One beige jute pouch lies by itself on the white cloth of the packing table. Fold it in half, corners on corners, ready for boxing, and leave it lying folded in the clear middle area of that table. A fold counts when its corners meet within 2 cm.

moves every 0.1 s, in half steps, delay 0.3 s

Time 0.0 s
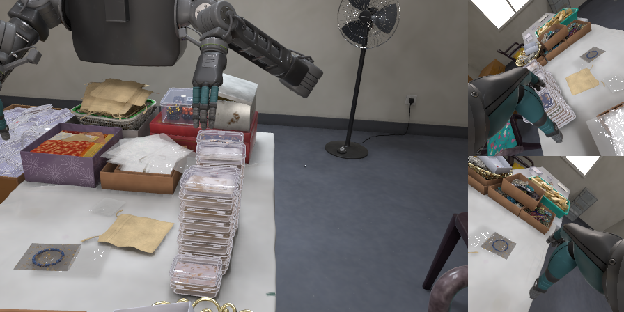C525 R382590440500600500491500400096t515488623i521606624m504606625r487607622e332588523 L485583480500600501508499600096t515512623i521394624m504394625r487393622e552577553

hold
R500496500 L500496500
R500488500e500488500 L500488500e500488500
R500474500e500474500 L500474500e499474502
R500462500e500462500 L500462500e500462500
R500454500e501458498 L500454500e500458496
R500450500e500456496 L500450500e500456493
R500454500e501458498 L501454498e500458496
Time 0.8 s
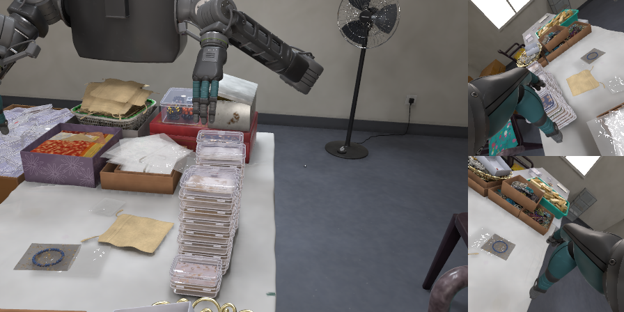C525 R382585440500600500491500400096t515488623i521606624m504606625r487607622e332585523 L485579481500600501508499600096t515512623i521394624m504394625r487393622e552575553

R500458500e500460500 L500460500e500460500
R500462500e499460502 L500464500e499462502
R500462500e499460502 L500462500e499460502
R498460499e500460500 L500460500e500458500
R500458500e500460500 L500458500e501458498
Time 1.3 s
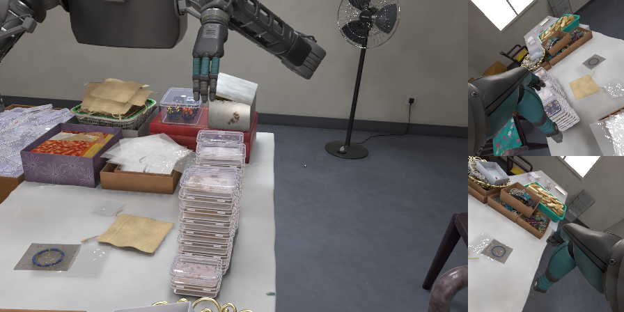C525 R382573440500600500491500400096t515488623i521606624m504606625r487607622e332573523 L486567480500600501508499600096t515512623i521394624m504394625r487393622e552563552

R500462500e500460500 L500462500e500462500
R500462500e500460500 L500462500e499462502
R500462500e500460500 L500460500e500460500
R500460500e500460500 L500458500e500460500
R500460500e500460500 L500460500e500460500
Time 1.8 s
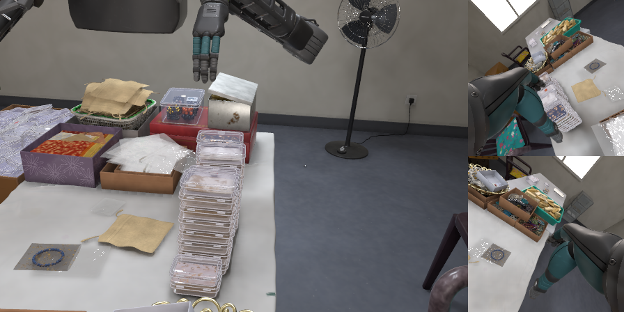C525 R382563440500600500491500400096t515488623i521606624m504606625r487607622e332563523 L486556480500600501508499600096t515512623i521394624m504394625r487393622e552552552

R500460500e500460500 L500462500e500460500
R500466500e499462502 L500466500e501462503
R500474500e500466504 L500474500e500466507
R500488500e500482504 Le500480507
hold
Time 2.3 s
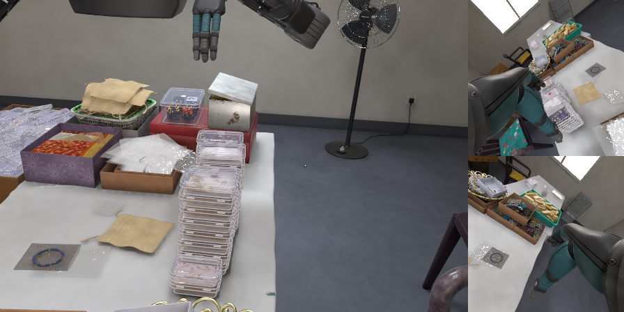C525 R382552440500600500491500400096t515488623i521606624m504606625r487607622e332552523 L486546480500600501508499600096t515512623i521394624m504394625r487393622e552542552

hold
hold
hold
L463506495500484500500t500498501i500502501m500502500r500502500e468524451
L425516487500470500500t500489501i500512501m500512500r500512500
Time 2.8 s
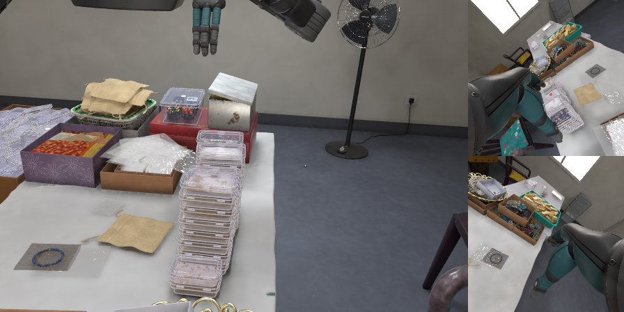C525 R382550440500600500491500400096t515488623i521606624m504606625r487607622e332548523 L485543480500600501508499600096t515512623i521394624m504394625r487393622e552537553

L410528478500464500500m500512500r500512500e433522397
L422544473500462500500t500491500i500510500m500512500r500511500e437512417
L437560472498462499500t500495500m500505500e434526441
L446572470500462500500t500495501m500501500r500503500e431540460
L455580466500462500500t500486501i500508501m500504500
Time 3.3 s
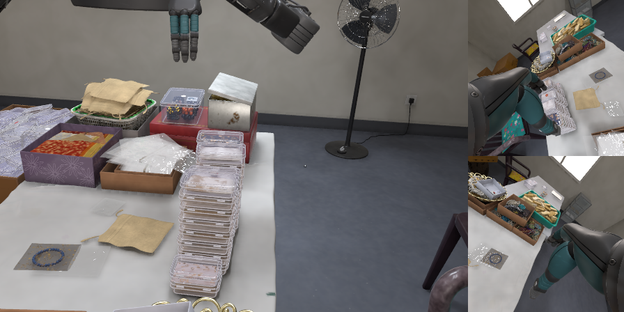C525 R381549440500600500491500400096t515488623i521606624m504606625r487607622e332547523 L471548477500600501487499599081t515502624i521406625m504405625r487404622e543542538

L466582464498462499500t500499500i500501500m500501500
L475584465498462499500
L480586465499462502500
L483588463499462502500
L488588464500462500500e451526495
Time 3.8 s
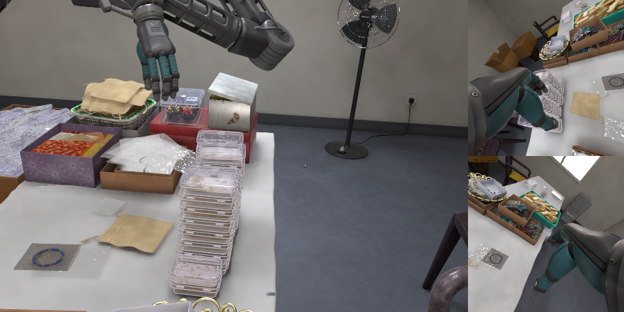C525 R382549440500600500491500400096t515488623i521606624m504606625r487607622e332547524 L460569468500600501452500588067t515493625i521412626m504410625r488408622e525551527

L489588465500462500500e451522495
L492586464497462501500
L494588465497462501500
L496584466498464499500
L498554477500476500500
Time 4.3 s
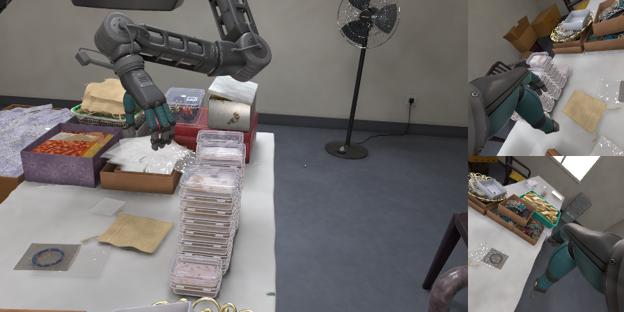C525 R382549440500600500491500400096t515488623i521606624m504606625r487607622e332547523 L456592458500600501424499565072t515497624i521410626m504409625r488408622e511560526

L498518492
hold
L502500501
L501504498t500496500i500504500m500505500r500505500
L498528484500492500500t500489500i500511500m500512500r500512500
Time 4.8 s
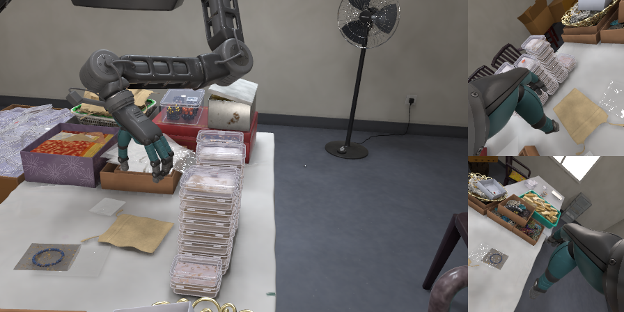C525 R382549440500600500491500400096t515488623i521606624m504606625r487607622e332547523 L455607452500600500412499547072t515497624i521410626m504409625r488408622e499563525

L493556470500484500500t500489500i500512500m500512500r500512500
L489572465500480500500t500490500i500510500m500505500r500506500
L492576469500478500500t500497500m500504500r500505500
L495580478499478502500t500497500i500502500r500503500
L496580483497480501500i500502500m500502500
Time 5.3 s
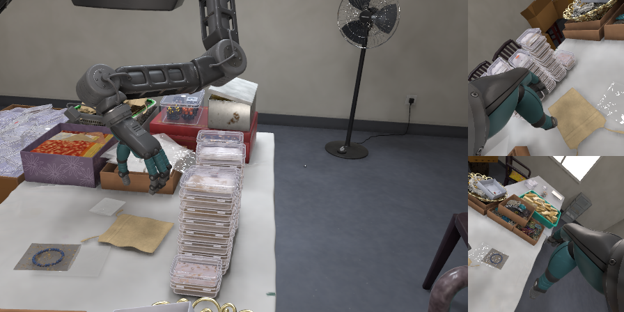C525 R382549440500600500491500400096t515488623i521606624m504606625r487607622e332547523 L455615448500600501408499540051t515487625i521421626m504421625r488420622e495564524

L498562492498486499500t500489498i500506499m500503499
L498540496t500499500i500499500m500501500
L500526500i500498500
L502520501
hold
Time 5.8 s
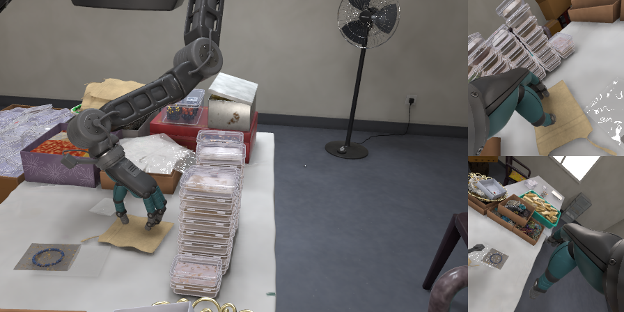C525 R382549440500600500491500400096t515488623i521606624m504606625r487607622e332547523 L453634443500600500403500524038t515479624i521427625m504424625r488423622e480562521

L498504499
hold
L500500500
hold
L502504501
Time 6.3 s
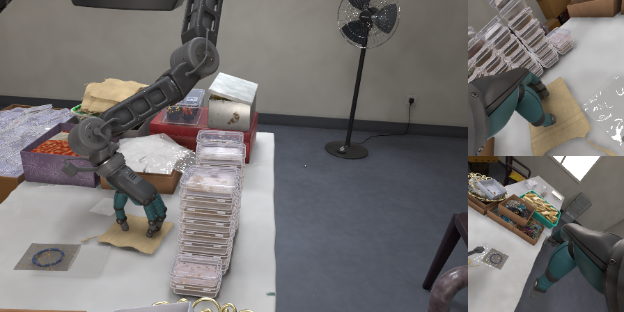C525 R382549440500600500491500400096t515488623i521606624m504606625r487607622e332547523 L453638443500600500403500524043t515482625i521424625m504424625r488423622e477562521

L500508500
hold
Lm500499500
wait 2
Lt500495500i500505500m500504500r500505500
hold
Lm500504500r500505500
Lt501495500i500505500m500504500r500505500
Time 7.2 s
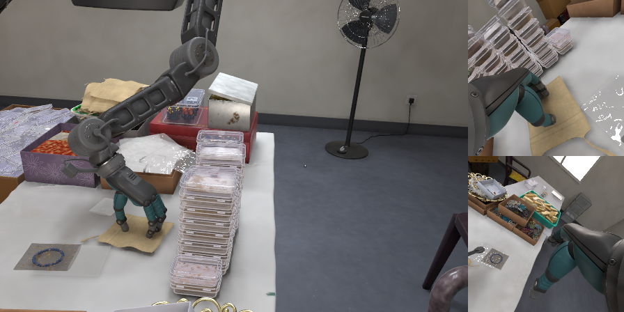C525 R382549440500600500491500400096t515488623i521606624m504606625r487607622e332547523 L453638443500600500403500524043t515482624i521424625m504424625r488423622e477562521

Lt501495500i500505500m500504500
Lt501495500m500504500
Lt501488497i500507498m500503499r500504500
Lt503475492i500514496m500506498r500505500
Lt503470489i500517495m500508497
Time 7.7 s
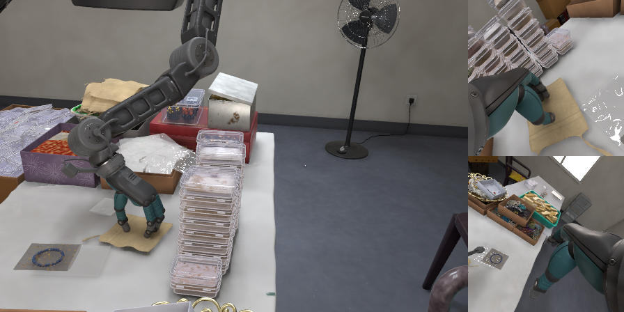C525 R382549440500600500491500400096t515488623i521606624m504606625r487607622e332547523 L453638443500600500403500524034t514478625i521429626m504430625r488431622e477562521

Lt502481494i500511497m500506499
Lt500495499i500505499r500503500
Lt500501501i500503500m500501501r500503500
Lt499504502i500502501r500504500
Lt500499500i499505499m500502500r500503500
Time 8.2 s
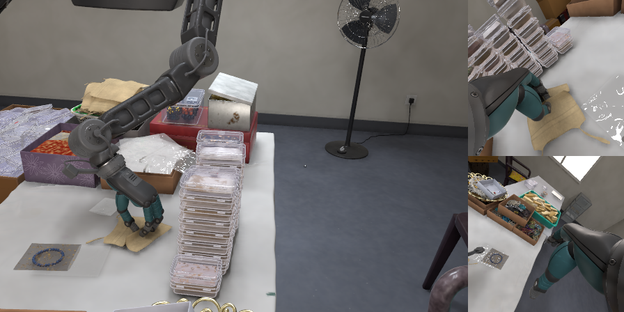C525 R382549440500600500491500400096t515488623i521606624m504606625r487607622e332547523 L454639443500600500403500524003t516457619i521440623m504438623r488436622e477562521

L499496502t501486495i499511497m500505499r500503500
L499490502t503477489i499515494m500508497
L500488500i500515494r500502500
L501486498t503477489i500517494m501507498r500502500
L500484500m501507498
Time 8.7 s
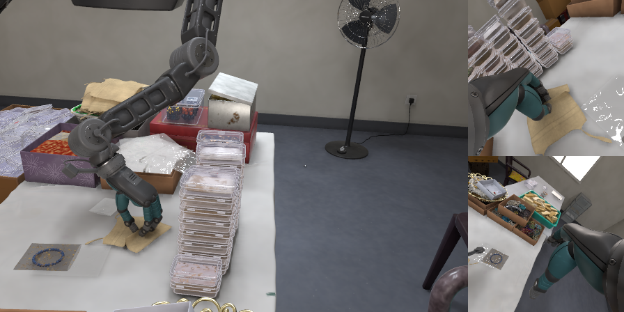C525 R382549440500600500491500400096t515488623i521606624m504606625r487607622e332547523 L453638443500600500403500524003t516458621i521442624m504440624r488441622e477562521

L500482500501500503500t502476488i498518493m501508498r500502500
L497478501502500508500t502475487i497519492m500509497r500503500
L496476502505500515500
L490472505508500524500i499520492m500509496r500502500
L482470505510500533500t503474487
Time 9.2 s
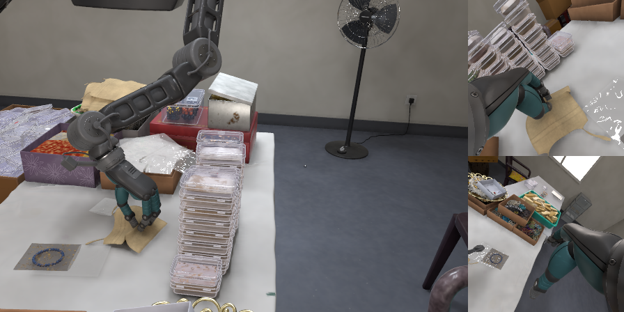C525 R382549440500600500491500400096t515488623i521606624m504606625r487607622e332547523 L453633443498600500403498524000t517457621i522441625m505443624r488444622e480563522

L473472504509500537500r500501500
L467476507509500537500i495519492r500502500e517506506
L463480509509500534500t501474487m501509497e518500502
L463486509509500534500t501474486e523496498
L466492509509500534500i492518492m501509496r500501500e524494496
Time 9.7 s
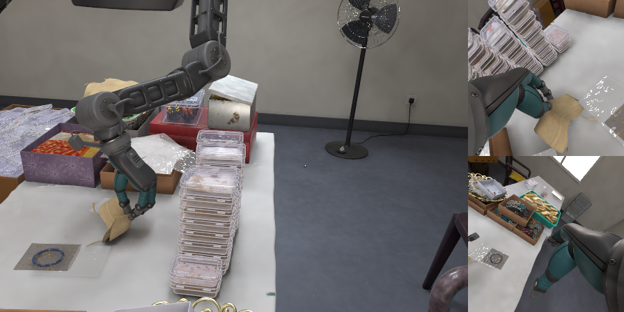C525 R382549440500600500491500400096t515488623i521606624m504606625r487607622e332547523 L449627444475597506406474523000t518456622i526443625m504444624r488447622e485564524

L477496506508500529500t501473486i492519492m500510495r500501500e521496497
L488498504504502517500e511498498
Li497522490r500501500
L500502500502500501500t504473485i498523490m502511495r500501500
hold
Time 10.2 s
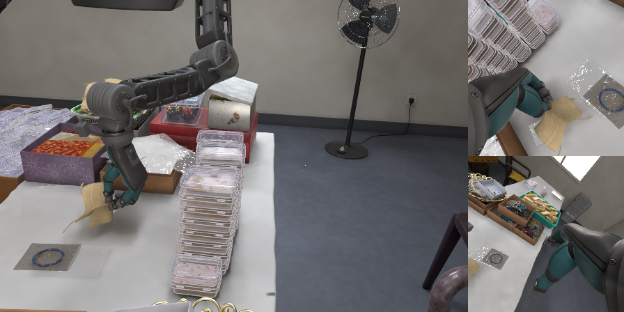C525 R382549440500600500491500400096t515488623i521606624m504606625r487607622e332547523 L438623447447584513419446520000t516455622i522442626m504444625r488449622e490564524

Lr500501500
hold
hold
hold
hold
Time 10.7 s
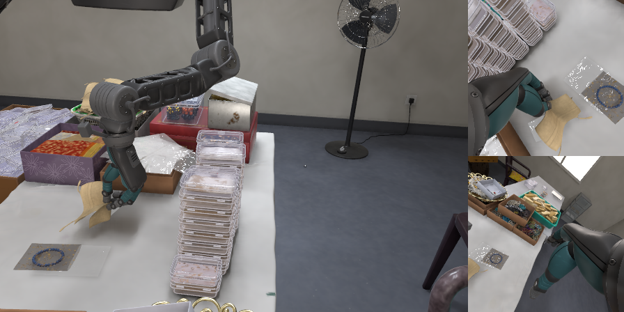C525 R382549440500600500491500400096t515488623i521606624m504606625r487607622e332547523 L438623447445582514420443520000t516455622i522443626m504445625r488450622e491564523

hold
hold
hold
hold
L503516499
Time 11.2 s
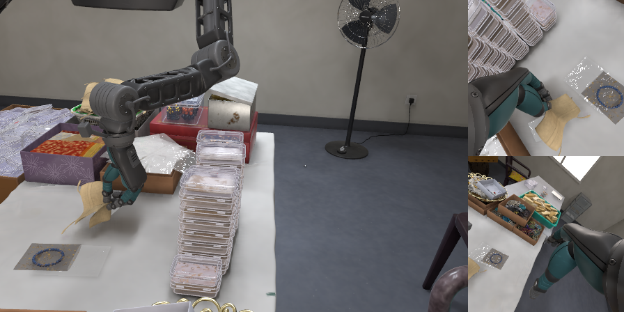C525 R382549440500600500491500400096t515488623i521606624m504606625r487607622e332547523 L438623447445582514420443520000t516455622i522443626m504445625r488451622e491564523

L509530497
L518534495
L525528495
L529526492
L531524492
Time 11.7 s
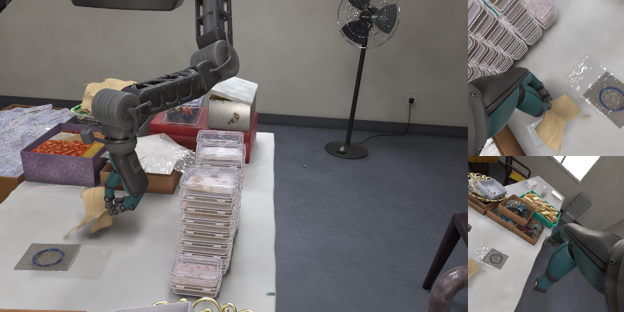C525 R382549440500600500491500400096t515488623i521606624m504606625r487607622e332547523 L439627447445582514420443520000t516455622i522443626m504445625r488451622e490564524

L530520491
L530518493
L526514493
L522512495
L514506497
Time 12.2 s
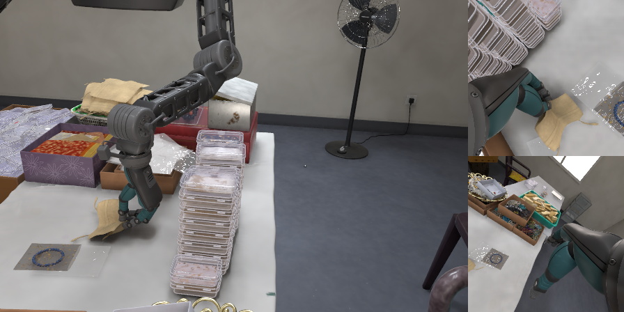C525 R382549440500600500491500400096t515488623i521606624m504606625r487607622e332547523 L447633445445582514420443520000t516455622i522443626m504445625r488451622e492564524

hold
hold
hold
L500498500495500485500t503477488i497520491m501508496r500498500
L503496499492500469500t500495496i498506496m500497498r499489501
L498496499491500463500t499516502i500491499m500487500r500483501
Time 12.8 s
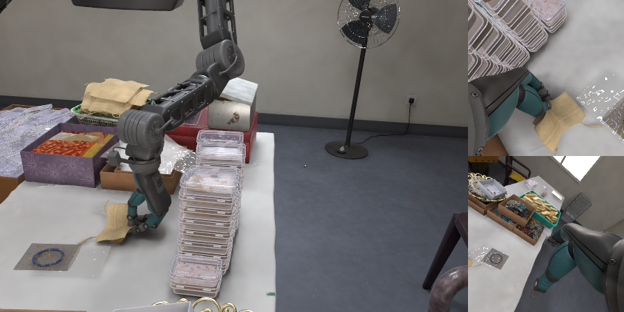C525 R382549440500600500491500400096t515488623i521606624m504606625r487607622e332547523 L451635444445582514420443520000t516455622i522443626m504445625r488451622e494564524

L498496499489500465500t499524502i503486499m500484500r500482500
L497496501489500465500t499526503i502484500m500482502r501489499
L494496501491500463500t499513501i501491500m500492501r500491499
L490496501491500463500i500498500
L490496501489500465500t500499500
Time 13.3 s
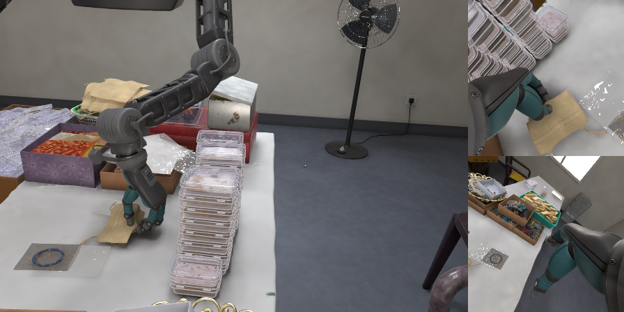C525 R382549440500600500491500400096t515488623i521606624m504606625r487607622e332547523 L452635443467594508409466523017t516467623i520435625m504435625r487435622e490563523

L489498502491500466500
L487498506493498470500
L483496504495500478500
L485496505495500485500
hold
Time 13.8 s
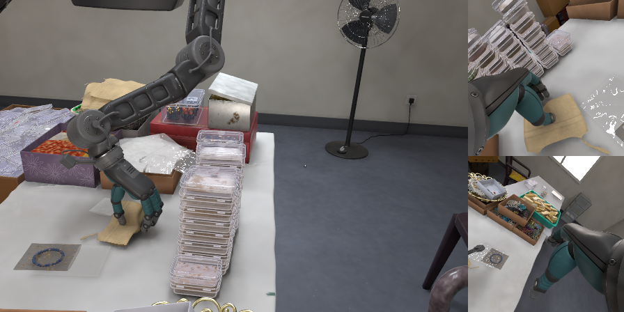C525 R382549440500600500491500400096t515488623i521606624m504606625r487607622e332547523 L451634444499600500403499525038t515480624i521427625m504427626r487426622e479561520

L496500502
hold
hold
hold
hold
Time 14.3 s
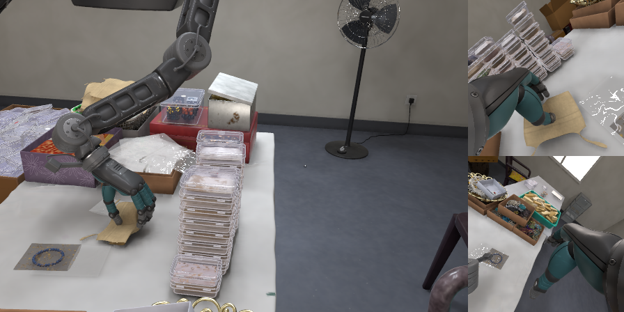C525 R382549440500600500491500400096t515488623i521606624m504606625r487607622e332547523 L449634444511599497404512524038t515479624i521427625m504427626r487426622e473559519

L500492500t500495500i500504500m500505500r500505500e510496495
L501482498501500503500
L503476495501504503500t500495500i500504500m500506500r500505500
L501480491502508504500t500496500i500504500m500504500r500504500
L500488488503510507500t500497499i500501500m500501499r500505500
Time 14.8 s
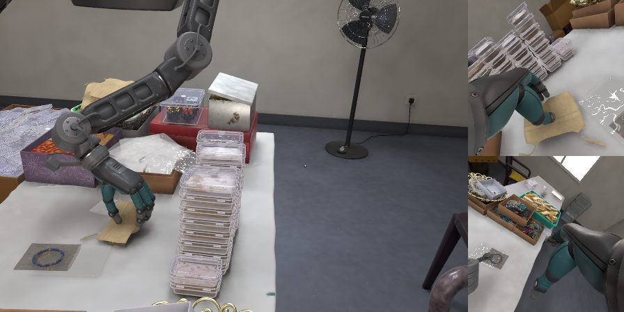C525 R382549440500600500491500400096t515488623i521606624m504606625r487607622e332547523 L449633444511599497404511524033t515477624i521429625m504429626r487429622e473559518

L498494484502510508500t501487497i500507499m500504499r500505500
L500500488502508504500t500496499i500501500m500502500r501500500
Lt501490497i500506498m500504499r500498500
Lt499507502i500498501m500499501
Lt499507502m500498500
